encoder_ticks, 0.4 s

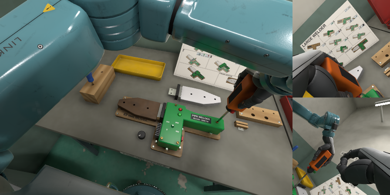R joints -20 49 47 106 145 -72 -76, 377 -387 976, 45 68 -58, 32 49 81, 0, tips 33 78 94, 29 110 121, 5 40 64. L joints 119 -17 -95 84 70 -89 102, 454 -171 977, 3 -2 -100, -100 0 -3, 35, tips 13 -20 123, 24 -70 125, 6 -71 125. Torso joints 218. Base. Head 16 53. Camera 176 21 1263, 57 16 -80, 28 -96 0
1815,2604,2582,3249,3703,1224,1185,0,33,78,94,29,110,121,5,40,64,3405,1854,972,3002,2839,1038,3210,35,13,-20,123,24,-70,125,6,-71,125,218,0,0,2048,2231,2655

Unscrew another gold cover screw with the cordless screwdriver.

1816,2606,2582,3248,3704,1224,1186,0,33,78,95,29,109,122,5,40,64,3399,1854,965,3005,2837,1040,3213,20,20,-63,107,21,-48,118,5,-48,116,217,0,0,2048,2232,2655
